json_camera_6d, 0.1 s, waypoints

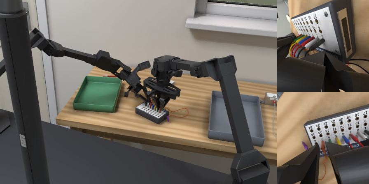R 88 60 1374, 2 83 56, -76 -35 54, 11. L 46 38 1436, 70 71 0, -10 11 99, 0. Camera 809, 3 -86 -51
{"right": {"position": [0.088, 0.060, 1.374], "rotation": [-0.649, 0.436, -0.624, -0.761, -0.353, 0.544], "gripper": 0.011}, "left": {"position": [0.046, 0.038, 1.436], "rotation": [-0.706, 0.693, -0.149, -0.104, 0.107, 0.989], "gripper": 0.000}}

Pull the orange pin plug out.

{"right": {"position": [0.088, 0.059, 1.373], "rotation": [-0.649, 0.431, -0.627, -0.760, -0.352, 0.546], "gripper": 0.011}, "left": {"position": [0.045, 0.037, 1.435], "rotation": [-0.709, 0.689, -0.148, -0.102, 0.107, 0.989], "gripper": 0.000}}
